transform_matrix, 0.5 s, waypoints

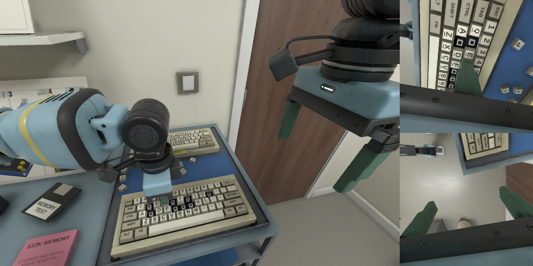R 389 -175 231, -1 0 -100, 97 22 -1, 110. L 423 86 55, 0 0 -100, 97 23 0, 0. Camera 199 0 402, 82 0 -57, 0 -100 0
right matrix: -0.224 0.975 -0.005 0.389 0.975 0.224 0.001 -0.175 0.002 -0.005 -1.000 0.231; gripper: 0.110
left matrix: -0.228 0.974 0.000 0.423 0.974 0.228 0.000 0.086 0.000 0.000 -1.000 0.055; gripper: 0.000

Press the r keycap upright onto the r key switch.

right matrix: -0.233 0.973 -0.008 0.389 0.973 0.233 -0.003 -0.175 -0.001 -0.009 -1.000 0.231
left matrix: -0.228 0.974 0.000 0.423 0.974 0.228 0.000 0.087 0.000 0.000 -1.000 0.038
